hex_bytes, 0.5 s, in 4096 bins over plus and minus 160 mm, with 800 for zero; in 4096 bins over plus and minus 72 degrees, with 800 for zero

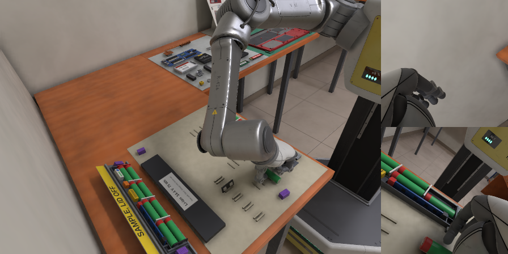R 161 520 388, 0 100 0, 83 0 56, 14, tips 16 30 122, 18 72 123, 7 47 80, -11 43 71. L 340 224 59, 0 100 0, 79 0 61, 104, tips 9 10 133, 25 -112 135, 6 -113 135, -11 -113 131. Base. Camera 530, -6 65 75, 100 10 0

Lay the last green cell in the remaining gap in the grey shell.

806806802800800800FEE80E86980A80D78E80C800800800800800800800800800800800800000800800800800800800800800800800800800800800800
